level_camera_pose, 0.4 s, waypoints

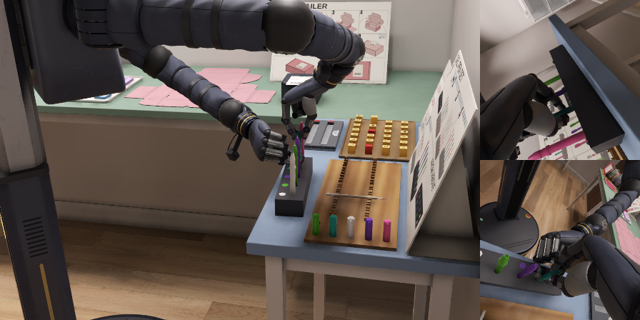R 112 487 1273, 0 100 0, -90 0 44, 2, tips 15 36 124, 23 54 125, 7 53 126, -10 41 57, -21 41 52. L 108 550 1273, 93 26 -27, 28 0 96, 0, tips 15 -37 124, 16 -56 125, 6 -45 63, -10 -43 56, -22 -42 51. Base. Camera 615, -2 39 92, 100 5 0
R528622568500600500410500544002t500500500i500500500m500500500r500500500l500500500 L527638568593526473528500596000t500500500i500500500m500500500r500500500l500500500 B500500500

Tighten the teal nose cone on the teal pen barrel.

R528621568500600500472500596000t501510497i499496499m499495498r499501499l500501499 L527637568593526473528500596000t504479492i503520491
